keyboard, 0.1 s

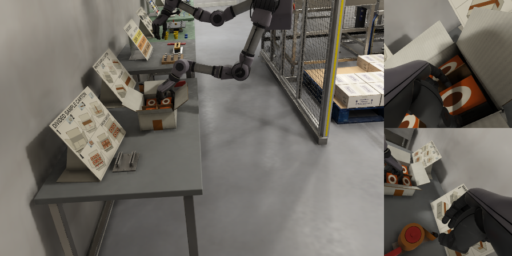R -232 473 2198, -7 99 -9, -69 -12 -72, 18, tips 15 30 124, 22 63 126, 5 63 125, -11 40 66, -27 38 59. L -199 735 1772, 1 100 4, 99 -2 12, 37, tips 16 -11 125, 24 -82 126, 5 -43 69, -11 -40 60, -27 -38 56. Base. Camera 814, -3 46 89, 100 7 0

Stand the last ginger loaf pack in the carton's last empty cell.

L> r8 z4
